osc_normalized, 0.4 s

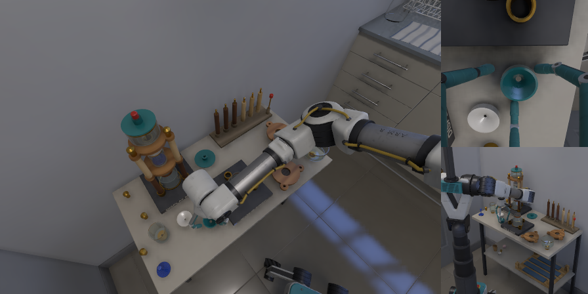R 553 -142 20, 0 0 -100, -49 87 0, 73, tips 0 -43 200, 37 21 199, -37 21 199. Base. Camera 395 33 835, 26 -50 -83, -92 -40 -4

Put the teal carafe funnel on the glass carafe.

[-0.018, 0.014, -0.001, 0.000, 0.000, 0.000, 0.20, 0.000, 0.019, 0.000, -0.010, -0.007, 0.000, 0.012, -0.007, 0.000, 0.000, 0.000, 0.000]
